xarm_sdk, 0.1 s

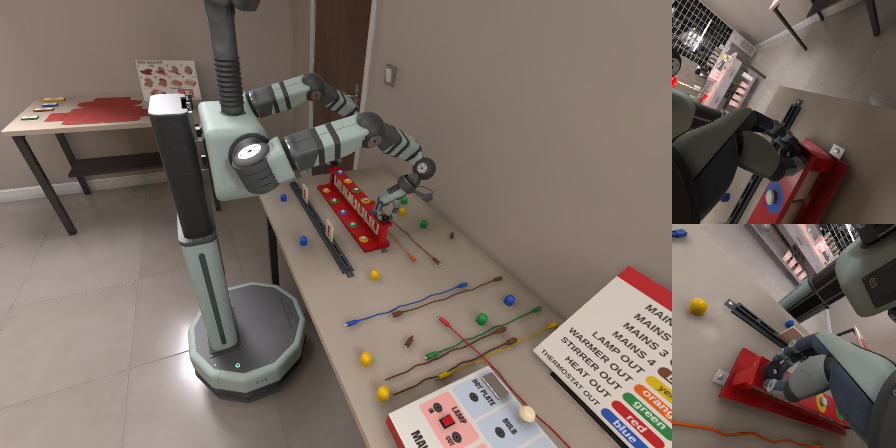R 481 -218 129, 0 1 -100, -95 31 0, 21, tips 13 21 105, 21 56 106, 5 53 106, -9 36 47. L 477 222 124, 1 0 -100, 95 -30 0, 19, tips 15 -17 104, 20 -45 105, 6 -51 105, -9 -36 47. Base. Camera -46 -906 714, 36 72 -60, 91 -40 7
right.set_servo_cartesian([480.5, -218.3, 128.7, 179.9, 0.8, -108.1])
right.set_gripper_position(223)
right.move_thumb(12.8, 20.7, 104.7)
right.move_index(20.9, 55.8, 106.2)
right.move_middle(5.1, 53.0, 105.8)
right.move_ring(-9.1, 36.4, 47.1)
left.set_servo_cartesian([476.9, 221.6, 124.0, 179.7, -0.3, 72.6])
left.set_gripper_position(196)
left.move_thumb(14.9, -16.7, 104.4)
left.move_index(20.0, -44.6, 105.2)
left.move_middle(6.0, -51.2, 105.1)
left.move_ring(-8.6, -36.2, 46.5)
base.move(0.0, 0.0, 0.0)

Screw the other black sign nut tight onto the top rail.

right.set_servo_cartesian([480.5, -218.8, 129.4, 180.0, 0.8, -108.1])
right.set_gripper_position(229)
right.move_thumb(13.1, 20.4, 104.5)
right.move_index(20.9, 56.2, 106.0)
right.move_middle(5.0, 53.3, 105.4)
left.set_servo_cartesian([476.3, 218.4, 124.2, 179.6, 0.0, 72.6])
left.set_gripper_position(198)
left.move_thumb(13.7, -17.4, 104.3)
left.move_index(19.0, -45.6, 105.2)
left.move_middle(6.3, -51.8, 105.0)
